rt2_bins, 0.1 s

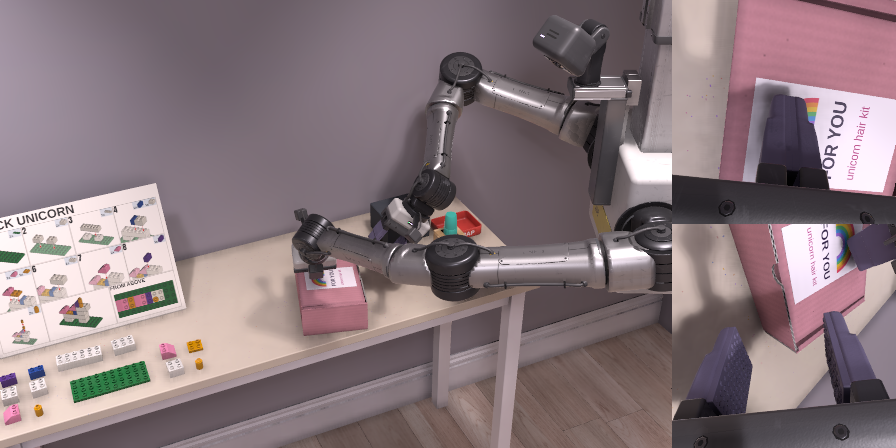R 552 -69 146, 63 13 -76, 75 14 65, 52. L 713 -36 95, 9 -49 -87, -98 -19 0, 0. Base. Camera 506 1574 1281, 8 -83 -55, -100 -7 -4

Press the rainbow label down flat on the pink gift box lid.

0 122 122 135 128 128 128 18 121 127 131 128 128 128 251 128 128 128
